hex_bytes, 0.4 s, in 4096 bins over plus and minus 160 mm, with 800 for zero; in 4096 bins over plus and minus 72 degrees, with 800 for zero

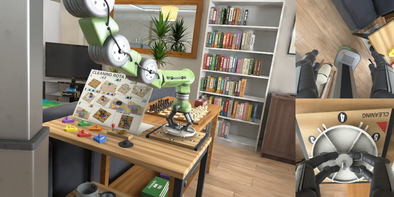R 189 378 1153, 2 100 0, -89 1 46, 22, tips 18 -21 131, 18 18 131, -18 19 131, -18 -20 132. L -627 231 1030, -1 100 0, 89 0 45, 126, tips 18 74 147, 18 -74 147, -18 -74 147, -18 74 147. Base. Camera 422, 2 20 98, 100 -9 0

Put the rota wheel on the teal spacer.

8027FE866800800800EFA800800800800800800800800800800800800800800800800800800000800800800800800800800800800800800800800800800
